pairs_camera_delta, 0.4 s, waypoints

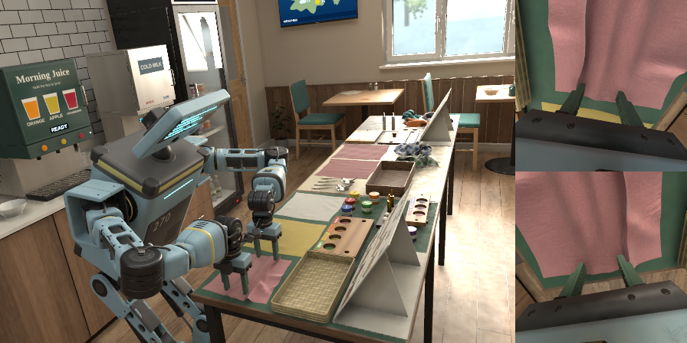R -67 362 1261, 11 94 33, 89 5 -46, 56. L 34 293 1421, 12 94 33, -88 -6 47, 56. Base. Camera 769, -12 -94 -33

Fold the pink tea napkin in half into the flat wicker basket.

R: position x=+5 y=+5 z=+0 | L: position x=-5 y=+4 z=+5 | base forward=+0 left=+0 turn_left=+0.0
